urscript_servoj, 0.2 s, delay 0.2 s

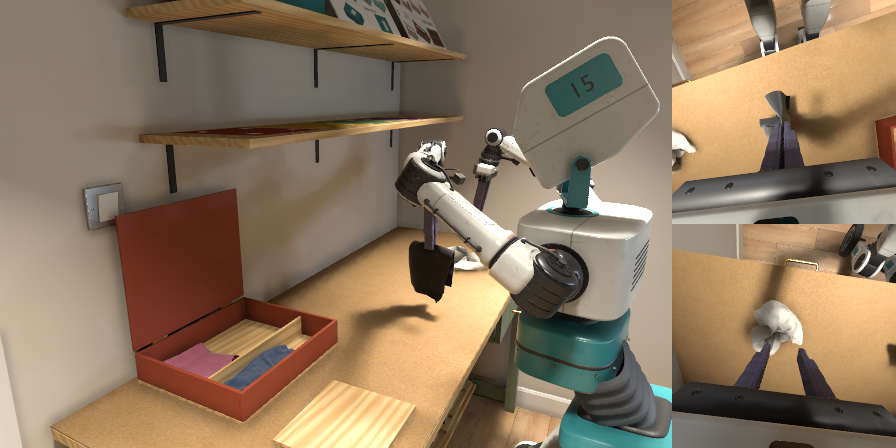R joints 111 65 -82 67 89 -108 -7, 498 -519 221, 18 2 -98, -16 99 0, 50. L joints 121 -2 -97 69 122 -93 71, 438 -67 208, 0 -2 -100, -2 100 -2, 3. Torso joints 254. Base. Camera -179 1092 596, 62 -75 -25, -77 -63 -1
servoj([1.9400, 1.1382, -1.4362, 1.1735, 1.5502, -1.8865, -0.1190]) # right
rq_move(155) # right
servoj([2.1040, -0.0263, -1.6909, 1.1982, 2.1249, -1.6248, 1.2332]) # left
rq_move(249) # left
set_torso([0.254])
set_base([0.000, 0.000, 0.0000])

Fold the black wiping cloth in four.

servoj([2.0813, -0.1155, -1.6884, 1.1249, 2.1178, -1.5689, 1.3815]) # left
rq_move(247) # left
set_base([0.000, 0.000, 0.0004])
